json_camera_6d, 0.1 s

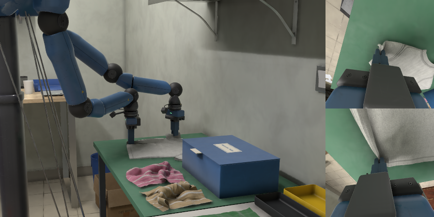R -155 158 2000, -1 98 20, 16 19 -97, 4. L 62 126 2093, 0 98 19, 65 14 -74, 4. Base. Camera 1334, 0 -98 -18
{"right": {"position": [-0.155, 0.158, 2.000], "rotation": [0.987, -0.026, 0.161, 0.163, 0.194, -0.967], "gripper": 0.004}, "left": {"position": [0.062, 0.126, 2.093], "rotation": [0.756, -0.123, 0.643, 0.654, 0.141, -0.743], "gripper": 0.004}, "base": [0.000, 0.000, 0.000]}

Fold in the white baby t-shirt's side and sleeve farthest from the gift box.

{"right": {"position": [-0.154, 0.153, 1.995], "rotation": [0.987, -0.025, 0.161, 0.162, 0.251, -0.954], "gripper": 0.005}, "left": {"position": [0.063, 0.111, 2.081], "rotation": [0.803, -0.146, 0.578, 0.596, 0.170, -0.785], "gripper": 0.001}, "base": [0.000, 0.000, 0.000]}
